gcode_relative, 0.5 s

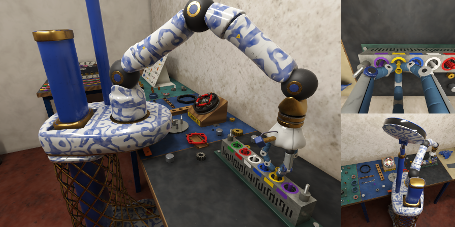R 526 -297 113, 0 0 -100, 18 98 0, 11, tips 0 -13 146, 12 7 146, -11 7 146. Base. Camera 219 -753 509, 1 91 -41, 100 -2 -4

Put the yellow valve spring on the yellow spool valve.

G91 G1 X0.0 Y0.5 Z-8.0 A0.0 B0.0 C0.0 S0.0
